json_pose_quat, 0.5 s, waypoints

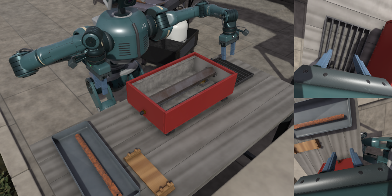R 343 -314 224, 1 1 -100, -100 1 -1, 42. L 381 431 119, 15 1 -99, 4 -100 0, 67. Base. Camera 1074 -653 799, -62 47 -62, 62 79 -2
{"right": {"position": [0.343, -0.314, 0.224], "rotation": [0.004, -0.705, 0.709, 0.000], "gripper": 0.042}, "left": {"position": [0.381, 0.431, 0.119], "rotation": [0.002, -0.997, -0.021, -0.077], "gripper": 0.067}, "base": [0.000, 0.000, 0.000]}

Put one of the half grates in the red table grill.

{"left": {"position": [0.381, 0.431, 0.107], "rotation": [0.001, -0.997, -0.001, -0.082]}}
